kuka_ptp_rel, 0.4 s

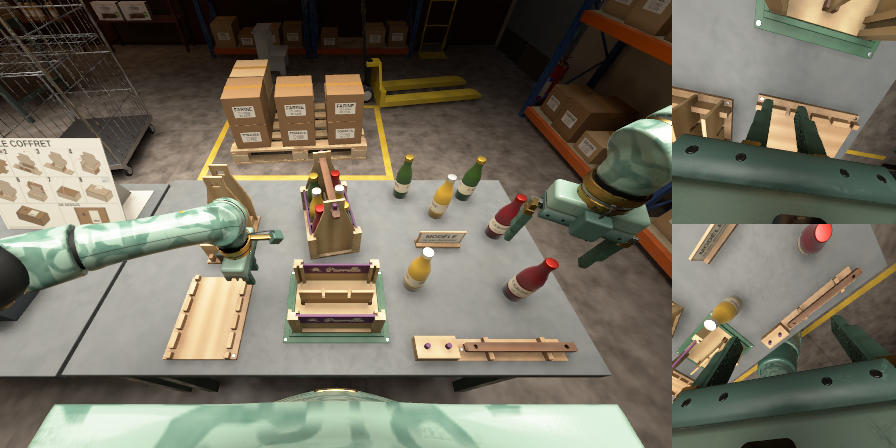R joints 112 78 -116 120 -120 98 -141, 360 -377 309, -1 0 -100, -48 -88 0, 110. L joints 61 43 -88 100 89 -89 -3, 405 210 116, 0 0 -100, -100 0 0, 28. Torso joints 461. Base. Head 0 52. Camera 106 0 692, 62 0 -78, 0 -100 0

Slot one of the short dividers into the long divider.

L: PTP_REL {A1 -0.46, A2 6.54, A3 3.71, A4 -9.11, A5 3.66, A6 4.35, A7 -18.07}
